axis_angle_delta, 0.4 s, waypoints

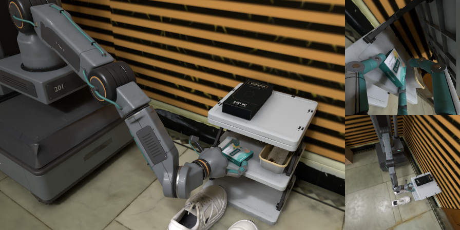R 716 159 207, 21 97 -15, 86 -11 49, 66, tips 0 -49 147, 23 13 144, -41 23 147. Camera 967 -556 794, -48 70 -53, 83 56 0

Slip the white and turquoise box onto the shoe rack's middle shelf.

position: 0.0 0.0 0.0; rotation: 0.89 0.46 0.08 0.1; gripper: 7.4; thumb: 0.0 -0.5 0.0; index: 0.4 0.3 0.0; middle: -0.4 0.3 0.0
